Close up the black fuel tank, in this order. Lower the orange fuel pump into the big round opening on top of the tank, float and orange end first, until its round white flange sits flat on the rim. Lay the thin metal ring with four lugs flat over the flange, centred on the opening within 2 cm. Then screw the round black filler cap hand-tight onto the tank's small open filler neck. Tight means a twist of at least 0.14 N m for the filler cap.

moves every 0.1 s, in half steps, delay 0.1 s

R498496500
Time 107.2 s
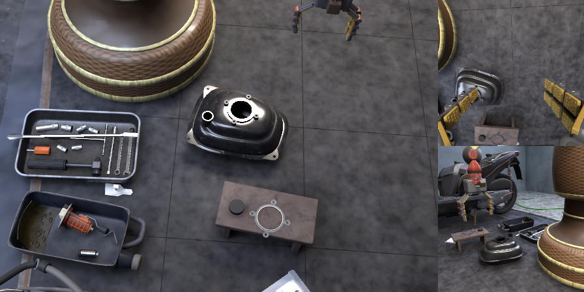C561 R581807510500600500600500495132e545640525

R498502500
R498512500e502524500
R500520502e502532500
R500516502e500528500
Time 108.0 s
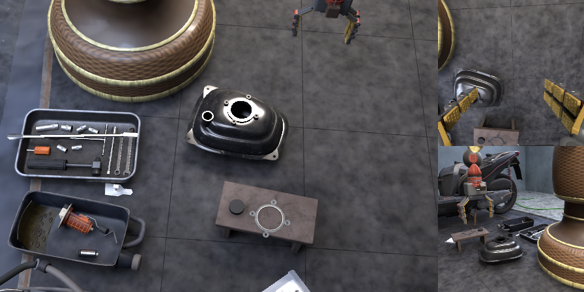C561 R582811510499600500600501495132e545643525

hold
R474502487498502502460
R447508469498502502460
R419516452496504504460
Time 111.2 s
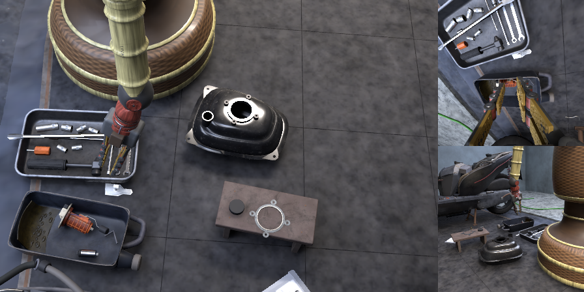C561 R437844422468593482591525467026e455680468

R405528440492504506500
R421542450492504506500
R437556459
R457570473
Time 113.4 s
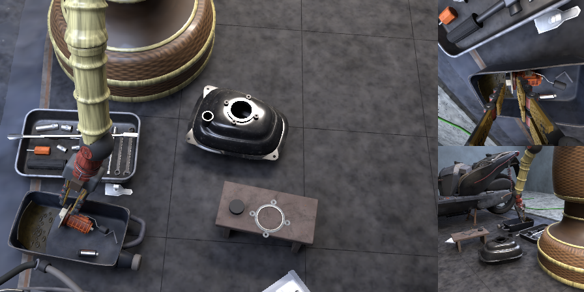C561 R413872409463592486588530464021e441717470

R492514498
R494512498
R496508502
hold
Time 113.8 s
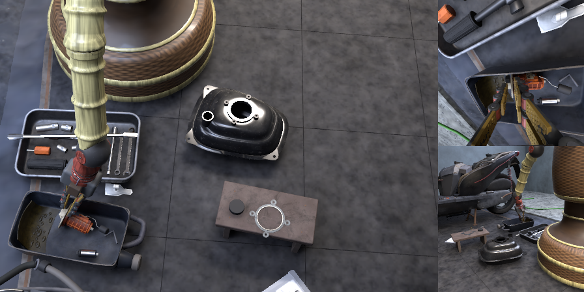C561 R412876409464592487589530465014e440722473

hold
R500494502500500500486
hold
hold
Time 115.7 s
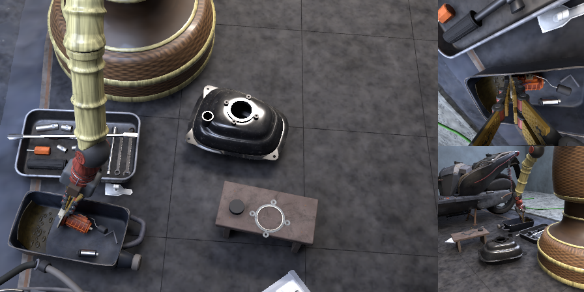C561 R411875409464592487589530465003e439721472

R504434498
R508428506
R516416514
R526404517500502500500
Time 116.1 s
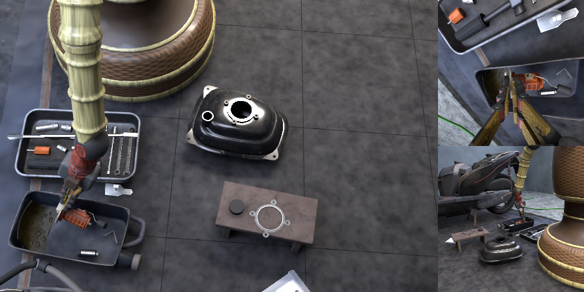C561 R413862409464592486589529465003e440703465

R534394523
R539392529500504498500
R547398533500512490500
R555410539500520482500
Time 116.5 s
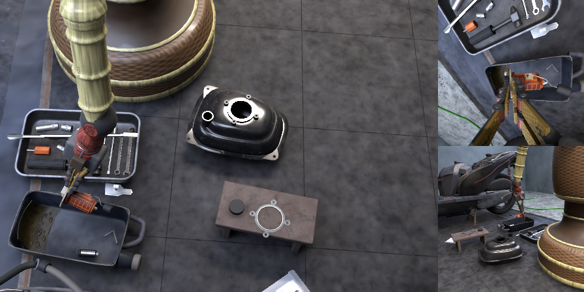C561 R421842414466593486588527462003e445679462

R565428545499530472500
R571444549499536466500
R567462545501538464500
R559476539503536466500
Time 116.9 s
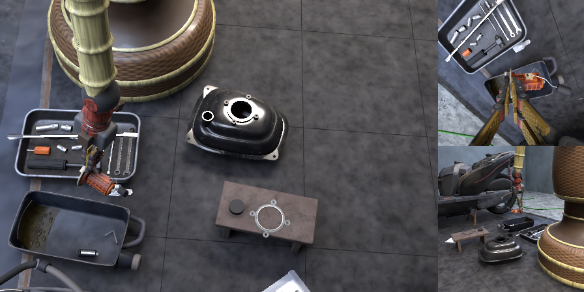C561 R434830422483598491581509442003e446662461

R551486533503534470500e489476474
R537490525502526478500
R526490517502518484500
R518494516502514488500
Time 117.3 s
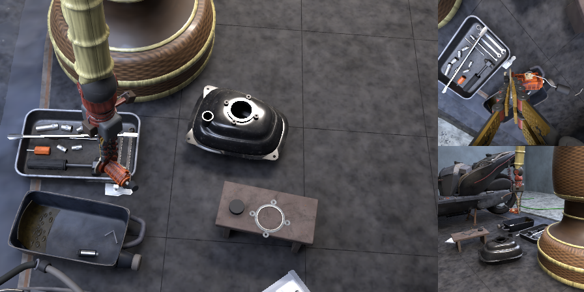C561 R442829427497600495570499428003e445657456

R518494516502514490500
R518494514502512490500
R520492510502512488500
R522494512504516486500
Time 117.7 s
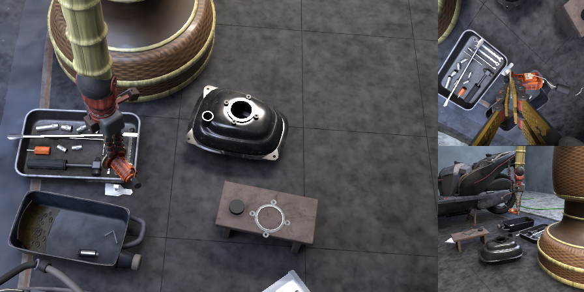C561 R446829430504600497563496422003e444657456

R536490523508526478500
R553488535511536470500
R565486543515542466500
R569486543517544464500
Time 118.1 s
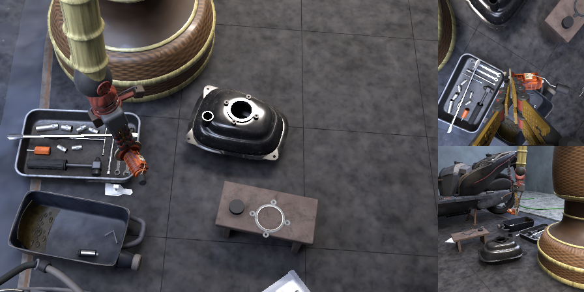C561 R456827436521598502543492410003e443657461

R569488545521546464500
R569488545525546463500
R569486545529544465500
R569486545531542465500
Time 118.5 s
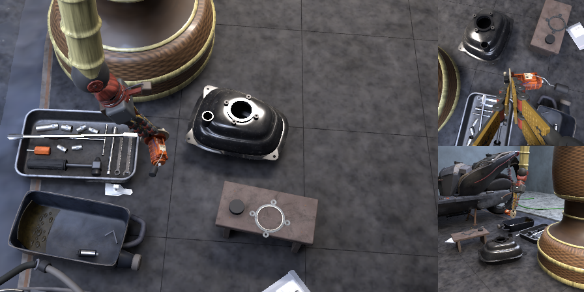C561 R470825444544589507512502401003e441661462

R569486547533540467500
R567486547535538467500
R567486545539536467500
R569486547541534467500
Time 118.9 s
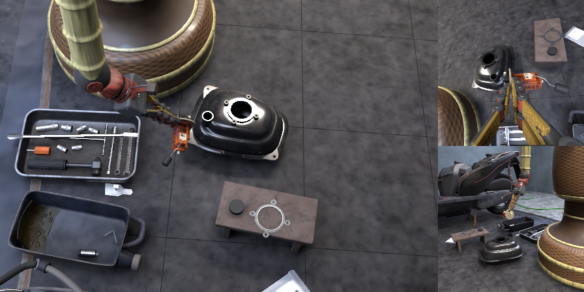C561 R484823452565575512489525404003e440667462

R569486549543532469500
R569486547545530471500
R567486547547528471500
R567486549549526471500
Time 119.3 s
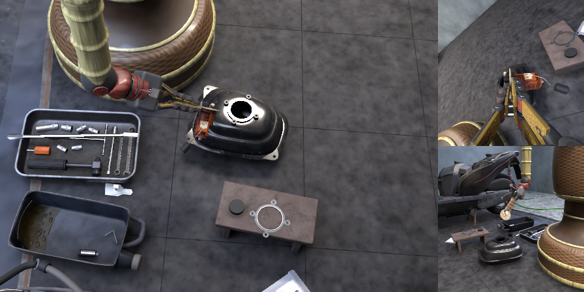C561 R498821461581556517478556420003e443678462

R567484547549524471500
R567486549551520471500
R567486549553516471500
R567486549555514471500
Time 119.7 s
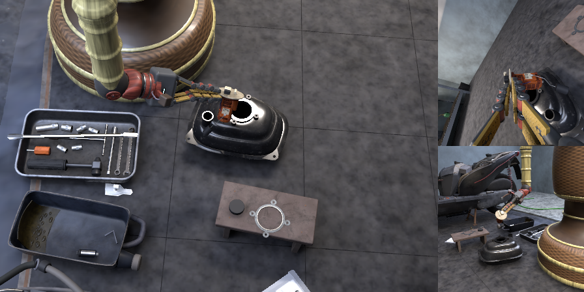C561 R512819469592533520482583447003e448691465

R567484549555512473500
R565486549555510473500
R557496541550506477500
R547510535540502481500
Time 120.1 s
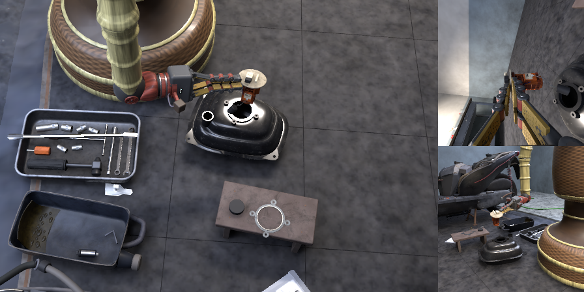C561 R525817478597509521495598481003e457707471

R526524523524500487500
R510534514512500494500
R500526506
hold
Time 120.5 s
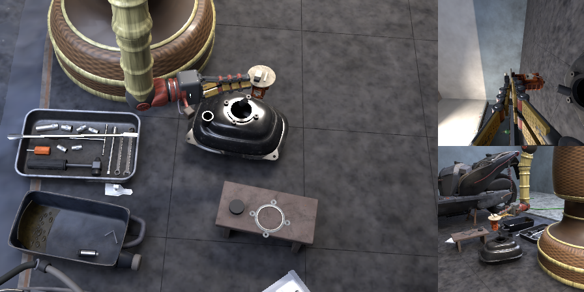C561 R529824480598501522501600492003e460719477

hold
R498496502
hold
hold
hold
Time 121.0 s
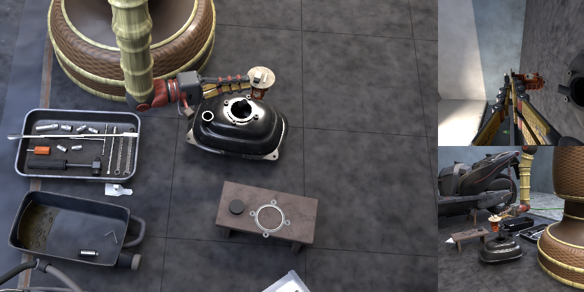C561 R529824480598501522500600492003e460718476

hold
R500498500
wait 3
R498510498
R496526494500500498500
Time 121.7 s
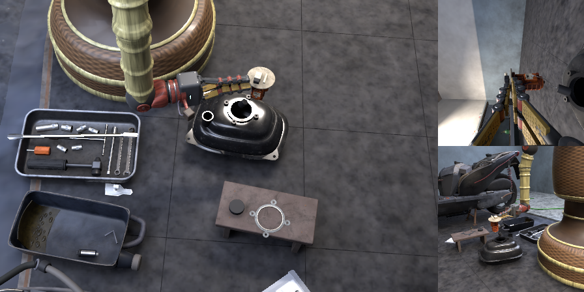C561 R529824480598501522500600492003e459720477

R490538496
R486538500
R484534500
R486528500500502502500
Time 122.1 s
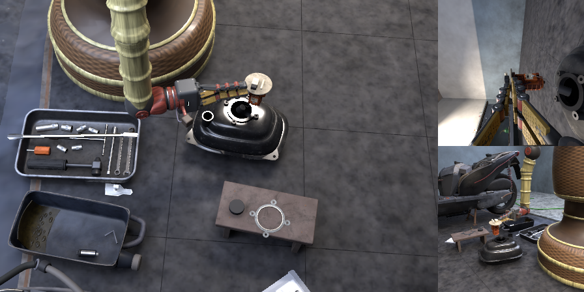C561 R527832480598500522501600492003e456730483

R488522500498502504500
R488516502498502504500
R486512502498500504500
R486510504500500504500
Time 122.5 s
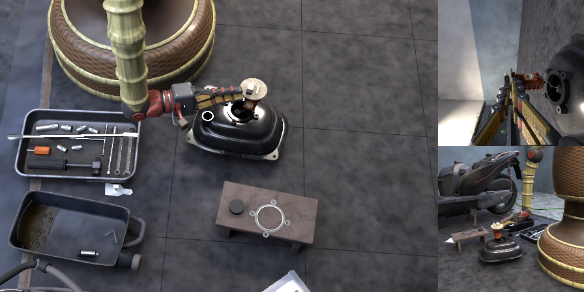C561 R524837480598503521499600491003e454732485

R486508502500500504500
R486506502500500504500
R488508500500500506500
R492512500500500508500
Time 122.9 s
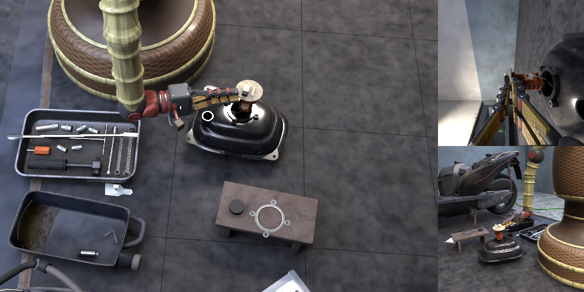C561 R522840480598506521496600491003e452732484

R496518500502500510500
R502522498504500510500
R504526496504500512500
R502528496504502512500
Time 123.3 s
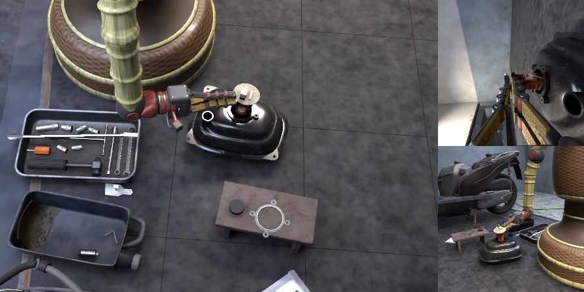C561 R521844480597513522489599493003e453733485

R500526496502502512500
R500526498502502512500
R498520494500502510500
R494518496498500508500
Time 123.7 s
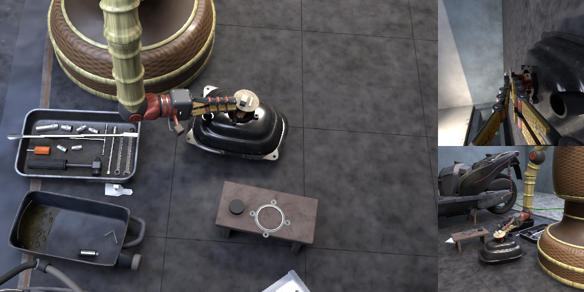C561 R522851479596521521480598495003e453734487

R490514496498500508500
R490512494498500506510
R494506496500500504508
hold
